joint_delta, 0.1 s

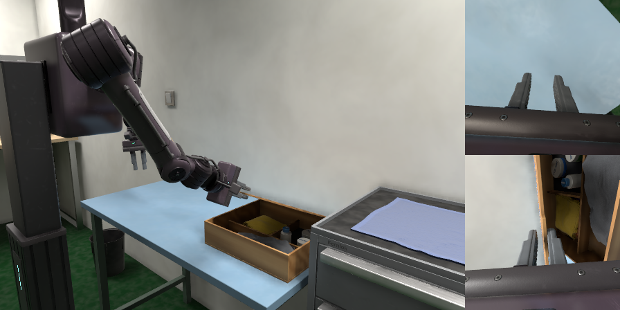R joints 81 127 -145 128 26 1 -33, 321 -426 215, 88 0 -47, -47 0 -88, 14. L joints 97 62 -122 122 -59 -6 2, 362 216 173, 0 -14 -99, -57 81 -11, 31. Torso joints 861. Base. Camera -363 -1035 523, 71 68 -21, 69 -72 0

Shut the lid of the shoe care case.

R389371490464675485544499 L501499501499499502501500 T499 B500500500
